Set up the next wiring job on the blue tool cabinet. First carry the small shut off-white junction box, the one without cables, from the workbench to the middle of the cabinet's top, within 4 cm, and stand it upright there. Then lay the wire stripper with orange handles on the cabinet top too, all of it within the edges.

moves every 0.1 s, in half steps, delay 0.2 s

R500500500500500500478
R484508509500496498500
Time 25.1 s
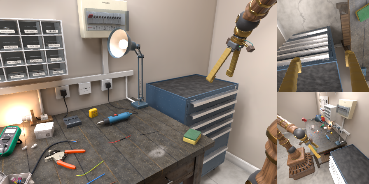C519 R617564502490592537411508454140

R461520523501492496500
R437532530499486496500
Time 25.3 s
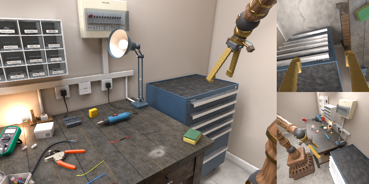C519 R616565502490592537412509453140

R416542530499480496500
R402544519501476494500
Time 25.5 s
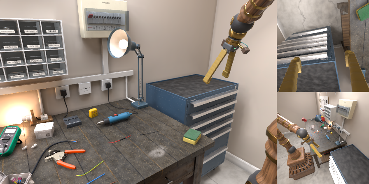C519 R609568506490593536415511449139

R394546501501474494500
R391542484499472494500
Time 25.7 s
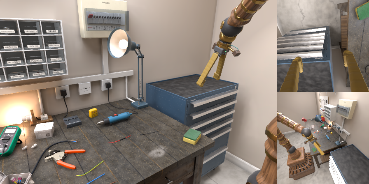C519 R599573508491593535420514442123

R392538468499470494500
R395532456499468494500
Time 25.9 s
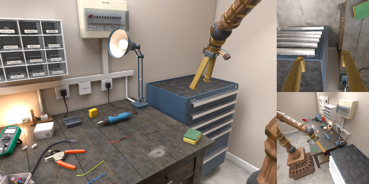C519 R587578507491594534427516434118

R398528447499466494500
R400524439500464492500
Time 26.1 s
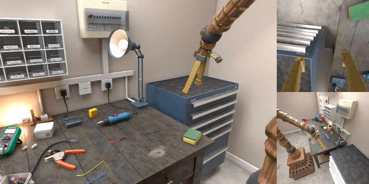C519 R575582502491594532435519426118

R404520432500464492500
R404516428500462492500
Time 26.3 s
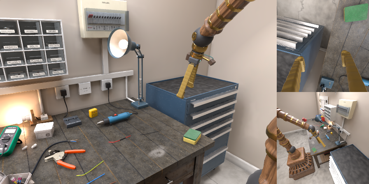C519 R564585496491594532447522418118

R407514424498460491500
R409512425498460491500
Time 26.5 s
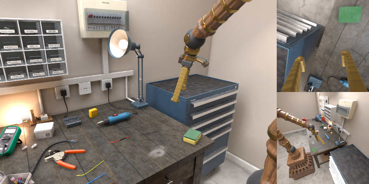C519 R553587488491595531459525412118

R411510425498460491500
R413506425498462491500
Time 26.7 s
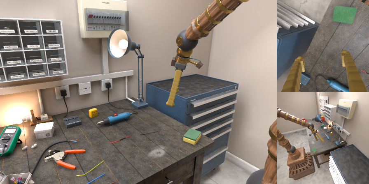C519 R543588480492595530474527407118

R414504430498462491500
R414502432500460492500
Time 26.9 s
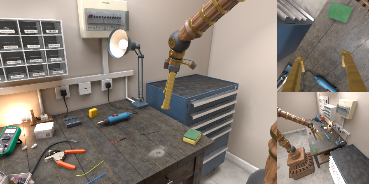C519 R533589472492595529489528405118

R413500434500460492500
R411498437498460491500
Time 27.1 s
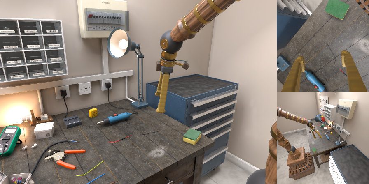C519 R524589465493596529504529404118

R408494441498460491500
R404494442500458490500
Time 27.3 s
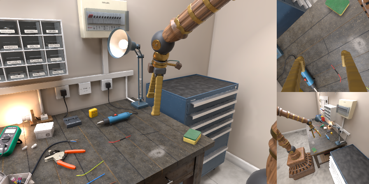C519 R514589458493596528520529406118

R398492447500458490500
R394490450500458490500
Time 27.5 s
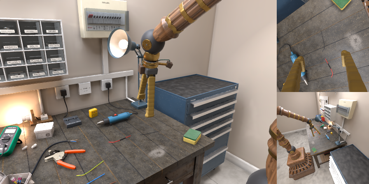C519 R503588452493596528535529411118

R390490458500456490500
R387490463500456490500
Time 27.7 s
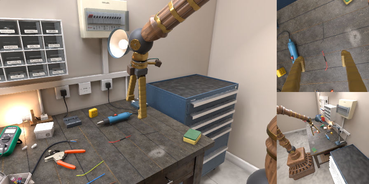C519 R492587446494596528550527418118

R385490473502458490500
R384490481502458490500
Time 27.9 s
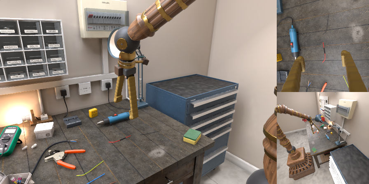C519 R479586442494596528564525428118

R382494489502458490500
R383498495504458491500
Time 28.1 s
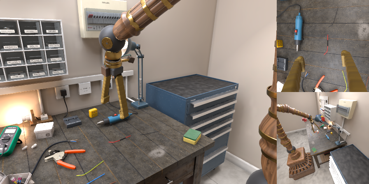C519 R466585440495596529576523439118

R381502503504460493500
R382506509504462493500
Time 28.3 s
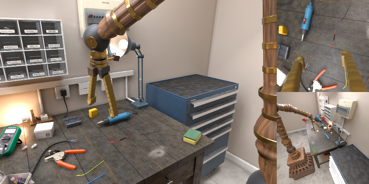C519 R453585439495595530586520452118

R383510515506462491500
R384514520505462493500
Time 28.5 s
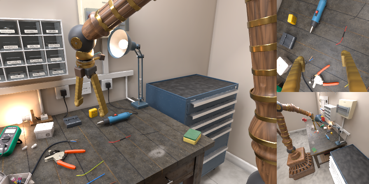C519 R440585440494595530592516465118

R387520524505464493500
R389522527507466493500
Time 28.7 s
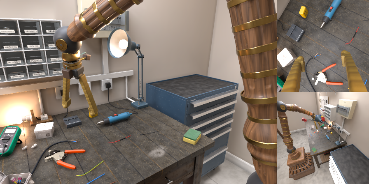C519 R427587442494595531597513480118

R388526529507468493500
R389530533505468495500
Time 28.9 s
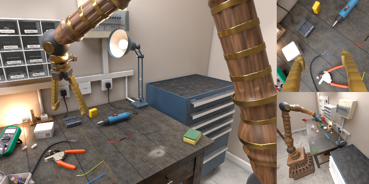C519 R414589445493594532599510493118

R393534536505470495500
R396538538507472495500
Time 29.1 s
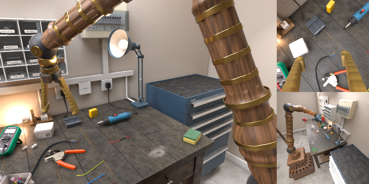C519 R402593448493594533600506505118

R400548541507474497500
R410556543506478499500
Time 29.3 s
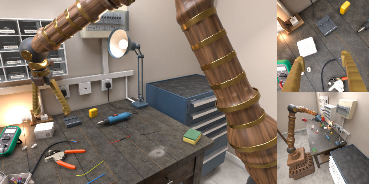C519 R390597452492594534599503516118

R433564542506482499500
R458570538504486499500
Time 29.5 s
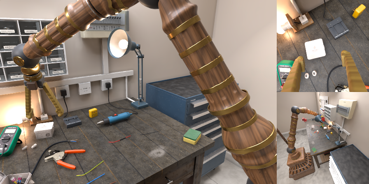C519 R380603457491593535597501524118

R478562530
R492548521
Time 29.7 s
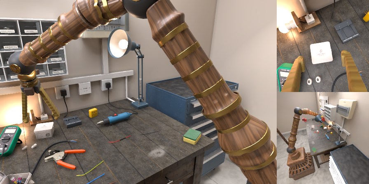C519 R375611461490593535596499529118

R498524510
hold
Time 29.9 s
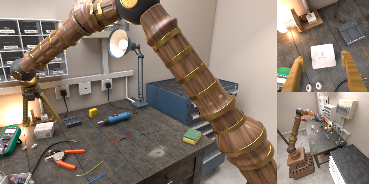C519 R373617464489593536595499530118

hold
hold
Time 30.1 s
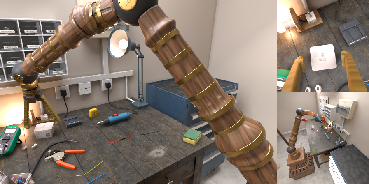C519 R373618464489593536595500530118

R499516506
R498532512
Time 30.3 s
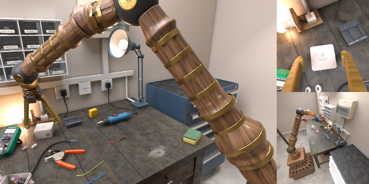C519 R373618464489593536595500530118

R497540514
R497534514
